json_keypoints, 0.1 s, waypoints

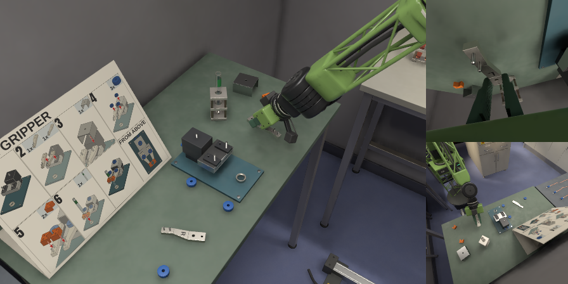R 1016 -129 54, 54 -27 -80, 44 90 0, 21. Base. Camera 821 670 844, 26 -63 -73, -93 -36 -1
{"arm": {"points": [951.5, -97.1, 149.3, 1007.3, -147.4, 53.6, 1025.3, -111.0, 53.5]}, "base": [0.0, 0.0, 0.000]}

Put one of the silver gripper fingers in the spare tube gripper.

{"arm": {"points": [971.3, -29.8, 206.2, 1036.2, -66.3, 111.6, 1043.5, -47.7, 111.6]}, "base": [0.2, 0.0, 0.000]}
